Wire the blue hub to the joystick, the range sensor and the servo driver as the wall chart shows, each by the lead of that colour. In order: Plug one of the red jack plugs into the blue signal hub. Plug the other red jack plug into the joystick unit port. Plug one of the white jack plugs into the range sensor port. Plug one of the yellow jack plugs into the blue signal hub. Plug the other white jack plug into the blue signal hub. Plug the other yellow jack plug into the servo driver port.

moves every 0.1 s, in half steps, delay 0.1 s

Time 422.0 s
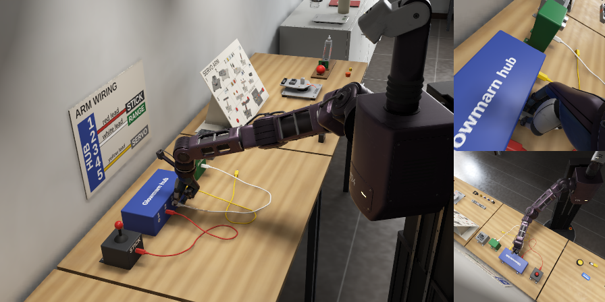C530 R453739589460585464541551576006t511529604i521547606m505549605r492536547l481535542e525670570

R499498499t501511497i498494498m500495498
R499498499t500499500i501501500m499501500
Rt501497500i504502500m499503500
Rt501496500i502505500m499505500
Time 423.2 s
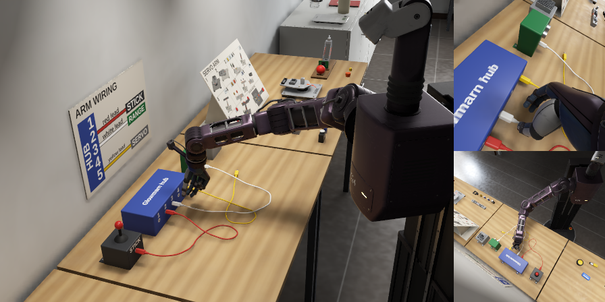C530 R463730590460585465541551576025t513521604i520558605m505558605r492534553l482533547e537664583

R559432475
R549442479
R536456485
R519476491
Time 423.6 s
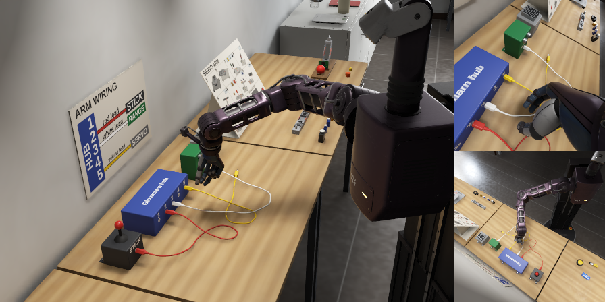C530 R474718586460585465541551576025t513521604i520558605m505558605r492534555l482532550e546650593

hold
hold
hold
hold
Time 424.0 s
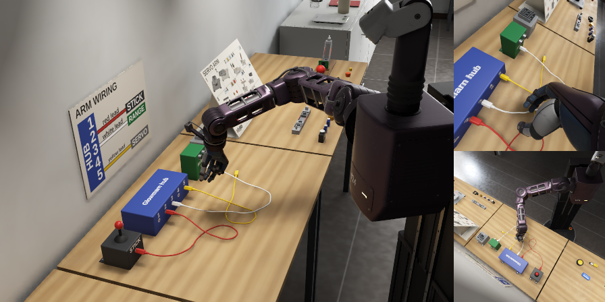C530 R477715585461585464541551576025t513521604i520558605m505558605r492534555l482532550e548646594

hold
B501495497
B502485491
R501500501 B503474483
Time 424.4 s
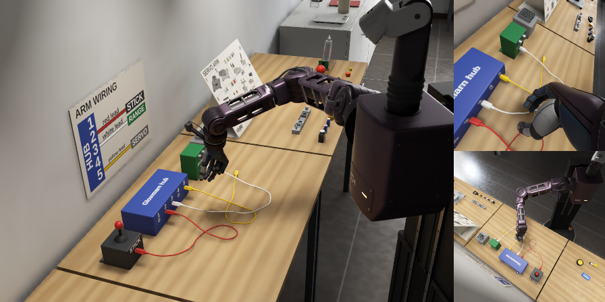C530 R477714586460585464541551576025t513521604i520558605m505558605r492534555l482532550e548646595

B504464477
B506456472
B506450468
B506445464
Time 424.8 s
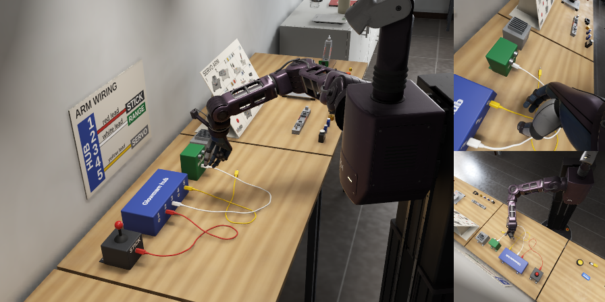C530 R479715605458584466545551573025t513521604i520558605m505558605r492534555l482532550e551646610

B506443463
B507444463
B507447465
B506450468
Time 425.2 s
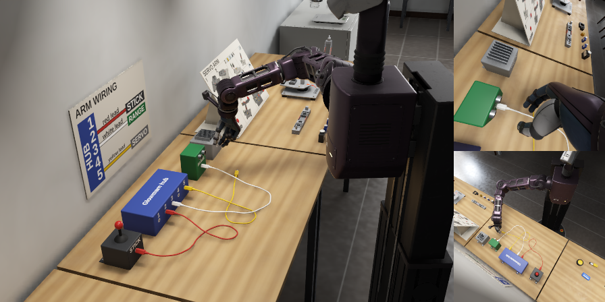C530 R486715639455584471553551568025t513521604i520558605m505558605r492534555l482532550e558646636

B505457473
B504466478
B503476484
B502487491
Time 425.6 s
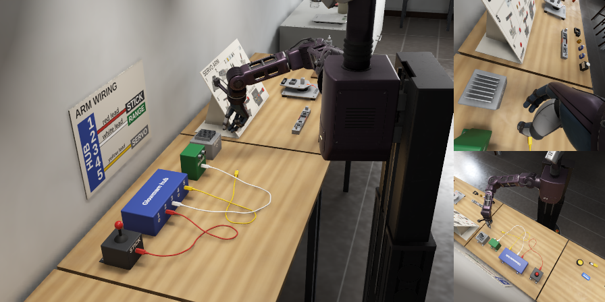C530 R495715666453584475558551563025t513521604i520558605m505558605r492534555l482532550e566646656

hold
hold
hold
hold
